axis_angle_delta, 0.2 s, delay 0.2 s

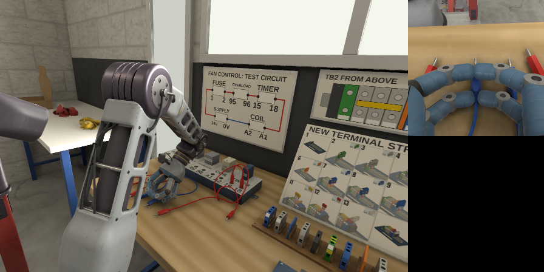R 590 192 815, -74 1 -68, 2 100 0, 0, tips 18 -8 131, 18 4 131, -18 9 130, -18 -10 130. Base. Camera 247 -312 1246, 72 62 -32, 66 -75 5

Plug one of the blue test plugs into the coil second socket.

position: 0.3 -2.7 5.6; rotation: -0.03 -0.37 -0.93 3.4; thumb: 0.0 0.5 -0.2; index: 0.0 -0.8 -0.5; middle: 0.0 -0.7 -0.3; ring: 0.0 0.7 -0.3
base: 0.0 0.0 0.0
